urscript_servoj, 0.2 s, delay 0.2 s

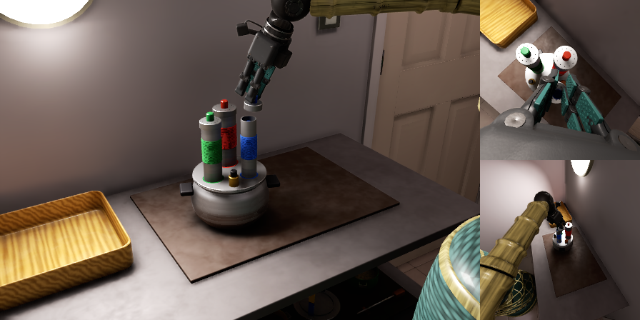R joints 154 29 52 98 128 66 36, 724 -72 345, 42 13 -90, 28 -96 -1, 17. Torso joints 403. Base. Camera -68 653 702, 67 -59 -45, -66 -75 -2
servoj([2.6918, 0.5047, 0.9065, 1.7155, 2.2313, 1.1513, 0.6234])
rq_move(217)
set_torso([0.403])
set_base([0.000, 0.000, 0.0000])

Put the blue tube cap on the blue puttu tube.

servoj([2.6903, 0.4848, 0.9137, 1.7513, 2.2271, 1.1203, 0.6630])
rq_move(255)
set_base([0.000, 0.000, 0.0002])
